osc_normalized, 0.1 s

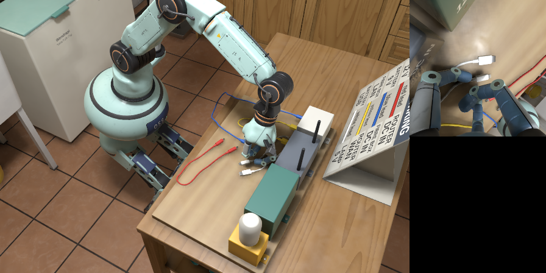R 498 -162 891, -10 -28 -95, -97 -17 15, 25, tips 0 -20 133, -17 -10 96, -18 11 133. Base. Camera 767 -814 1825, -35 55 -76, 86 51 -3

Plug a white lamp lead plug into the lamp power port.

[0.000, 0.001, -0.011, 0.000, 0.000, 0.000, 0.65, 0.000, 0.000, 0.000, 0.000, 0.000, 0.000, 0.000, 0.000, 0.000, 0.000, 0.000, 0.000]
